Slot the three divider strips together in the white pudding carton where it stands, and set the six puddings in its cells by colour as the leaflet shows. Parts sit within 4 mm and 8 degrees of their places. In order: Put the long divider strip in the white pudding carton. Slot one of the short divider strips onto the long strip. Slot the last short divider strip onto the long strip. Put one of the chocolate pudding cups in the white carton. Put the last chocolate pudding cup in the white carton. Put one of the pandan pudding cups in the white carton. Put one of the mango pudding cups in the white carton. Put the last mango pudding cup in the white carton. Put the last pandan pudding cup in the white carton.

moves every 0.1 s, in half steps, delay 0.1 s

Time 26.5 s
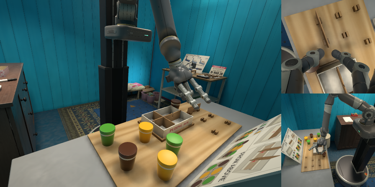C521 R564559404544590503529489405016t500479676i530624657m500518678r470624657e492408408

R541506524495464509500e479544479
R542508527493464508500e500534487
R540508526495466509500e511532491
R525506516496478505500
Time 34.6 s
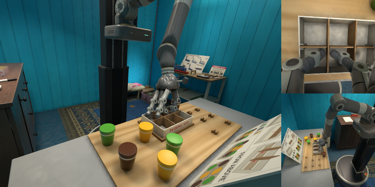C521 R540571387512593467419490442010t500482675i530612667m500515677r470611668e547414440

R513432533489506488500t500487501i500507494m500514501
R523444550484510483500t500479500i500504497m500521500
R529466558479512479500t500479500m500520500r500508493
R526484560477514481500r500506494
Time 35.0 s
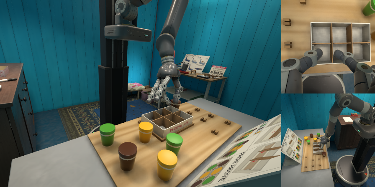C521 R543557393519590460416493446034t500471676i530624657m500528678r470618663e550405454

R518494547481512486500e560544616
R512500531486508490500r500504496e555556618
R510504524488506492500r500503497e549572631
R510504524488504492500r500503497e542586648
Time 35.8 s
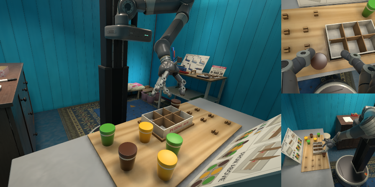C521 R550554408527576440410498457061t500457676i530624657m500541678r470618663e569434510

R510512522489504495500r500505496e442630654
R510512522490504493500r500503497e422636646
R508508515492504493500e435594593
Re470536537
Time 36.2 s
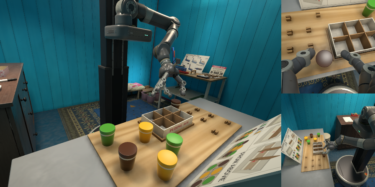C521 R552556413528570434408499461061t500457676i530624657m500541678r470623658e558463542

hold
hold
hold
hold
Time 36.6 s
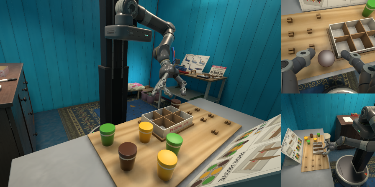C521 R553556413528569433408500462061t500457676i530624657m500541678r470625657e554468547

R501524502e484528512
R503540505t500504500m500496500e470552523
R503530503498500499500t500505500m500495500
Rt500505500m500495500
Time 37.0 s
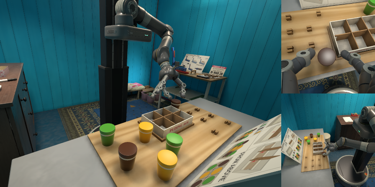C521 R553561414528569433408500462060t500457676i530624657m500540678r470625657e550474549

Rt500503499m500495499r500499501
Rt500502500m500498500r500500501
hold
hold
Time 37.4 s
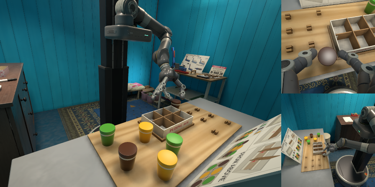C521 R553562414528568432408500462049t500462676i530624657m500535678r470625657e549476550

R501502498509500505500t500496500m500505500e516482488
R501502498516500509500t500494500m500507500r500501499e529470473
R501504498517500507500m500506500
R501506498515500506500
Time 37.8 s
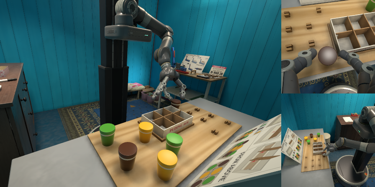C521 R553562414526573436408499462056t500460676i530624657m500539678r470624658e552473547

R501512498511500505500
R501516498508500502500t500505500m500495500
R500518500
R498516499t500505500m500495500
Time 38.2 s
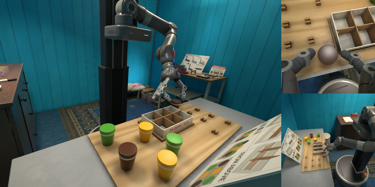C521 R553564414523579443408500462060t500458676i530624657m500541678r470623658e557469540

R500512500m500496499r500501499
Rt500506499i500497502m500491498r500498502
Rt500509498i500492506m500487497r500494505
Rt500501500i500501499m500501501r500502498
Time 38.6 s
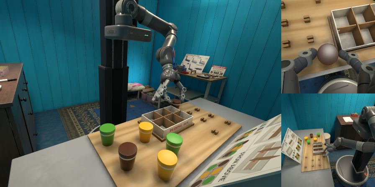C521 R553566414523579443408500462048t500462676i530623658m500534677r470622659e557470540

Rt500501500m500500501
Rt500503500i500501500m500496500r500504497
Ri500494505r500499500
Rm500494499r500497502
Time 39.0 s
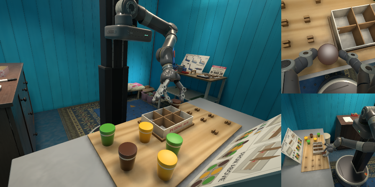C521 R553566414523579443408500462048t500463676i530623658m500534678r470621660e557470540

R498496499i500495504r500496503
R499462496500498500500i500495503r500493505
R500428487500496500500i500495503r500493505
R497422468500486500500i500495503
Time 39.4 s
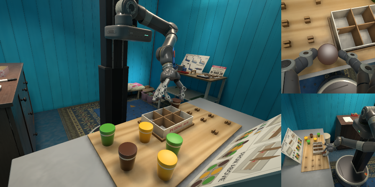C521 R553563414524579443408500461047t500463676i530616664m500533678r470616664e558468540

R497434445500474500500
R498460429500468500500
R498482422500466500500
R498498422500464500500e529528371
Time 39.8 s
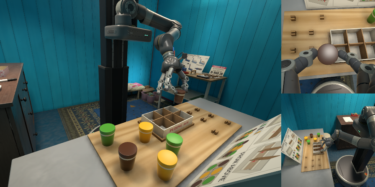C521 R553548403532579448415499447047t500463676i530611667m500533678r470612667e563467529

R496506422501464498500e531494351
R496516422501466498500e519490349
R497526432501468498500e503512376
R497520460e496516430
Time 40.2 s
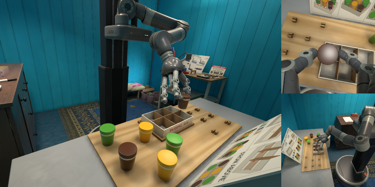C521 R553549387545579458432499426047t500463676i530611667m500533678r470611667e569470499

R498506487500494500500e498506479
R499500502
hold
hold
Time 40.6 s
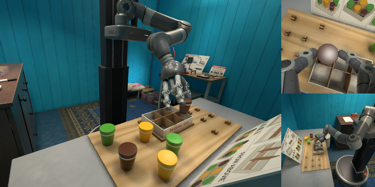C521 R553551382548579463439500421047t500463676i530611667m500533678r470611667e568473490

hold
R500526500
R500548500501502498500
R500552500
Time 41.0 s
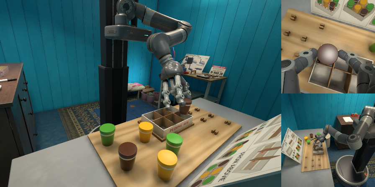C521 R553553382548579463439500421047t500463676i530611667m500533678r470611667e568473490

R500544500e497504489
R498534499e503488484
R500524500e505480485
R500514500
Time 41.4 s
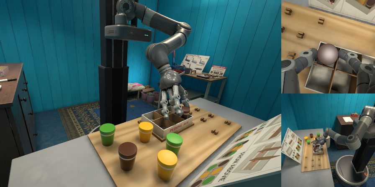C521 R553563382549579462439500421047t500463676i530611667m500533678r470611667e567475487

R500508500m500496499r500499501
Rt500501500m500499500r500499500
R500504500t500499500m500501500r500500499
Rt500498500m500502500r500501499
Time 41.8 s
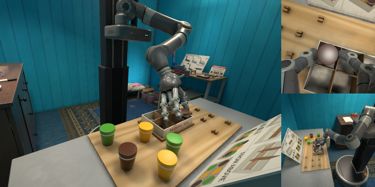C521 R553565382549579462438500421047t500463676i530611667m500534678r470611668e567474486

Rt500496500m500503500
Rt500495500m500504500
Ri500507496m500504500r500506496
Rt500498500i500510493r500509494
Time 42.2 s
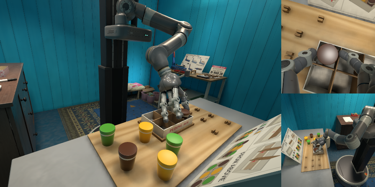C521 R553565382549579462438500421053t500460676i530611667m500537678r470612666e567474486

R498496499i500510493r500509493
R493464494i500505495r500507495
R486432485498500499500t500498500i500505496m500503500
R465434465497504497500r500503498e503472468
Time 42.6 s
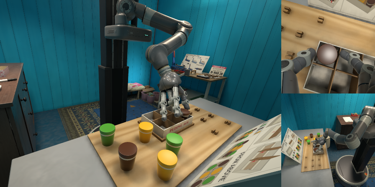C521 R553562381549579462438500421058t500458676i530621660m500539678r470621660e568473486

R445454444497508495500i500502498r500501499e493492440
R432482428497508495500e482514420
R427502422495508494500r500501499e472524411
R425510422493510494500r500504497e466526411
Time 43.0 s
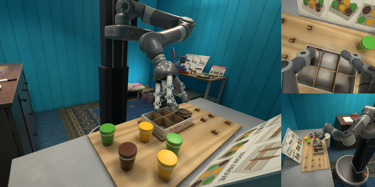C521 R542551370549577458435500424062t500457676i530624657m500541678r470622659e566471474

R423512423493510494500e461526413
R423512423493510494500r500502498e458524417
R423512423493510494500e455520420
R425510422493510494500e450518423
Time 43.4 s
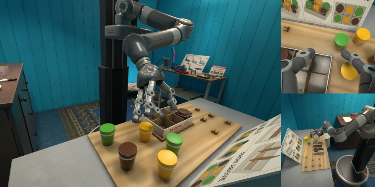C521 R526553353549573452430500429062t500457676i530624657m500542678r470625657e558477454

R424512424493510496500e446516428
R424512424493512496500e445512432
R424512424493512496500e441510433
R425510422493510496500e438508436
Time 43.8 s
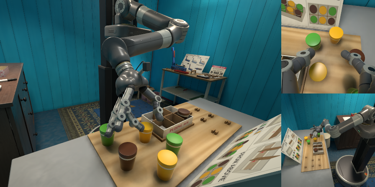C521 R509555335549568446425501434062t500457676i530624657m500542678r470625656e545481437

R430510427493510496500e440504443
R457506456494508498500e465500469
R486502485
hold
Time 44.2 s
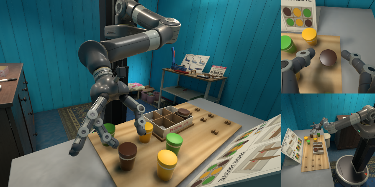C521 R495557321547565440421501438062t500457676i530624657m500542678r470625656e533483425

hold
R502526501
R502548501t500505500m500495500
R501550502
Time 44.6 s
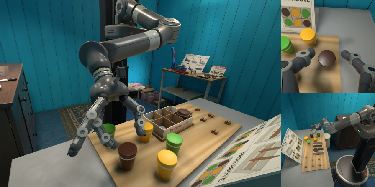C521 R495558321547564439421500439062t500457676i530624657m500542678r470625656e533483425

R502538501t500506500m500495500e493516502
R502524501t500503499i500499501m500496499r500498502
Rt500504499i500495504m500494499r500494505
Rt500501500i500501500m500499500r500499500
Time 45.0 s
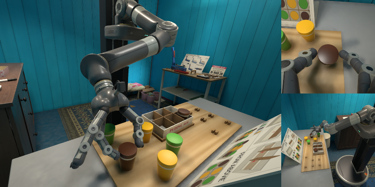C521 R496566321547564439421500439051t500462676i530624657m500536678r470625657e530486426

Rr500502499
Rt500501500i500502498m500498500
Rt500503499i500496504m500495499r500498502
Ri500493506r500495505
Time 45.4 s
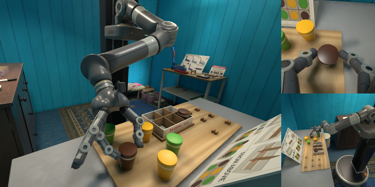C521 R496566321546564439421500439049t500463676i530624657m500535678r470624657e531486426

Ri500493506r500493506
R500496500t500503500i500496503m500496499r500492506
R501462504r500496503
R504428509i500503498r500495503e529470508
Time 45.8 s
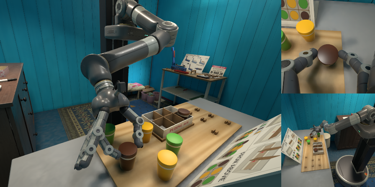C521 R496566321546564439421500439047t500463675i530614666m500534678r470617664e531486426

R512418529r500496503e540470520
R520428552e551472534
R531452572501500498500e558480550
R537476586e559490561
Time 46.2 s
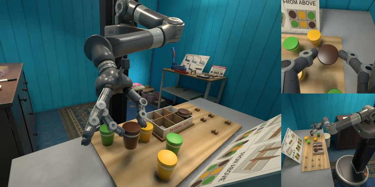C521 R498550327546565439421499439047t500464676i530617664m500534678r470612667e539480430

R539490595e557494569
R541494595e554494572
R541498595e551492575
R541500595e546488576
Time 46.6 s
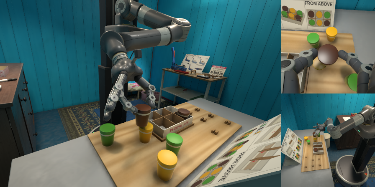C521 R506546347546564439420499440047t500464676i530617664m500534678r470611667e552478446

R541500595e544482578
R538508592e536486575
R532528576
R523546557
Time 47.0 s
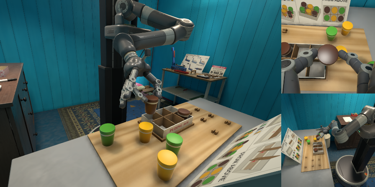C521 R514546368546564439420500440047t500464676i530617664m500534678r470611667e562475463

R512536531
R504514509
hold
hold
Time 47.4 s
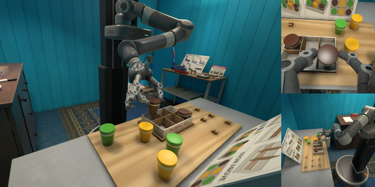C521 R517552376547564439420500439047t500464676i530617664m500534678r470611667e563476468

R502524501
R502546501500498500500
R502550501e492522498
R500544500e494520500
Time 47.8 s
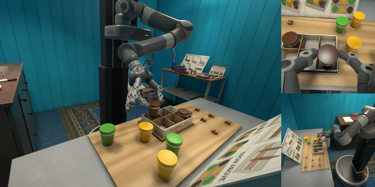C521 R518557376547564440421500439047t500464676i530617664m500534678r470611667e562477467

R499534502
R499524502
R500514500
R500510500t500502500m500497500r500499500
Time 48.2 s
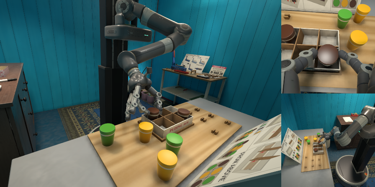C521 R518564376547564440421500438047t500464676i530617664m500534678r470611667e561481467

Rt500501500m500499500r500499500
R500506500t500499500m500501500r500501500
R500504500t500498500m500502500
Rt500496500m500503500
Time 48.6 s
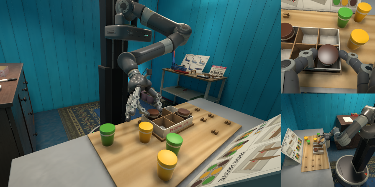C521 R518565376547564440421500439048t500463676i530617664m500535678r470611667e561482467

Rt500496500m500504500r500499500
Ri500502499r500504497
Ri500504496r500507495
R498496499i500505495r500509492
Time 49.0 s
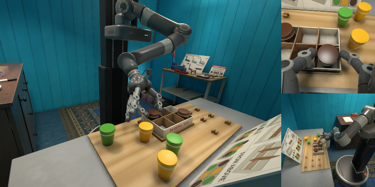C521 R518565376547564440421500439055t500460676i530618663m500538678r470612667e561482467

R495468496500502500500
R488440490t500497500i500505496m500503500r500505496
R467438476500504500500e498490485
R449454460500506500500i500505496m500502500e485506464
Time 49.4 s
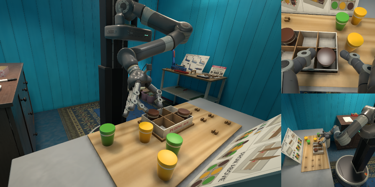C521 R517558375547564439421500439058t500459676i530618663m500539678r470617664e562478466

R436480448500508500500i500505496r500505496e471518443
R427500443500508500500e461526434
R423510442500508500500e456526431
R423514442498510499500e453520432
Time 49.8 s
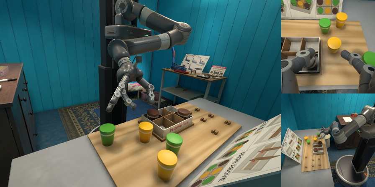C521 R503552364543565437417500444061t500457676i530624658m500541678r470623658e556482455

R424514440498510499500r500501499e452518436
R423514442500510500500e449516439
R423514442499512502500e449508441
R428514446499510502500e451504446
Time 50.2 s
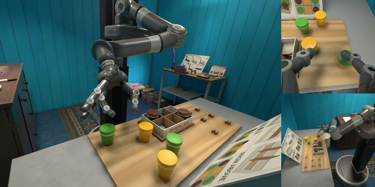C521 R487555351539564434414501449061t500456676i530625657m500541678r470624657e544487440

R458508467e472500469
R486504490498504501500e494498492
hold
hold
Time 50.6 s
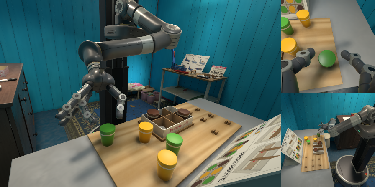C521 R476556343536564432412500453061t500456676i530625657m500541678r470625657e537488433

R500502500
hold
R500514500
R500536500
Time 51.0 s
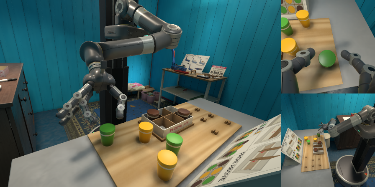C521 R476556343535564432411500454061t500456676i530625657m500541678r470625657e538488433

R500548500t500505500m500495500
R500546500e489486482
R500532500t500505500m500495500e492474477
R501514498i500499501m500497499r500499501
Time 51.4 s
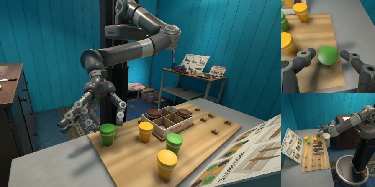C521 R477565343535564432411500454056t500459676i530625657m500538678r470625657e536488431

R500506500502500501500t500504499i500496504m500495499r500495504
Rt500502500i500499500m500497500r500499500
Rt500503500i500498502m500496500r500496503
Rt500501500i500504496m500501500r500503497
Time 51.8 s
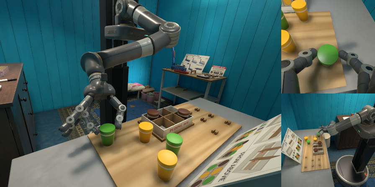C521 R477567343535564432411500454048t500462676i530622660m500534678r470621660e535487429

Rt500503499i500503497m500497499r500501499
Ri500500499m500496499r500497503
Ri500498502r500496504
Ri500499501r500495504
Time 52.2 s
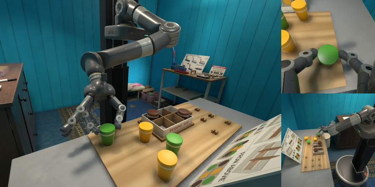C521 R477567343535564432411500454047t500463676i530618663m500534677r470621660e535486429

R501480502r500492506
R503446503i500499500r500493505
R517424505r500494504e532462512
R536424513e545460526
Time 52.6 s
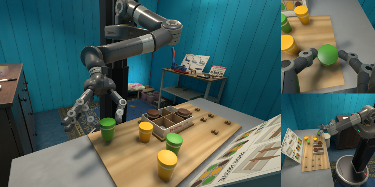C521 R477559343535564432411500454047t500463675i530616664m500534678r470613666e537484430

R558440521i500495504e555456539
R577462529e561456553
R588480532e561456562
R590492533i500499500e559456567
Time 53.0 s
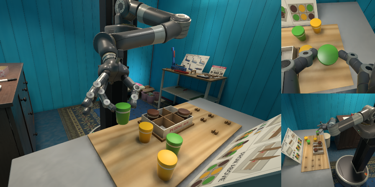C521 R491547349535564432411500454047t500463675i530612667m500534678r470611667e548475438

R592496533e554454570
R592496535e549452573
R592498535i500499501e545454576
R590502535
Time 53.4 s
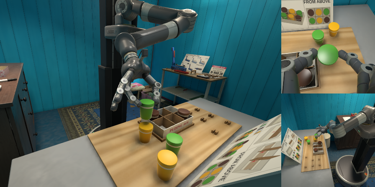C521 R511545356535564432411500454047t500463675i530612667m500534678r470611667e560465454

R579518529
R562538522
R540540514
R517522507
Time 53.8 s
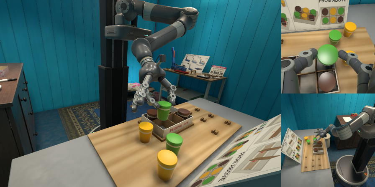C521 R527551362535564432411500454047t500463675i530610668m500533678r470611667e566459467

hold
hold
hold
R498524499
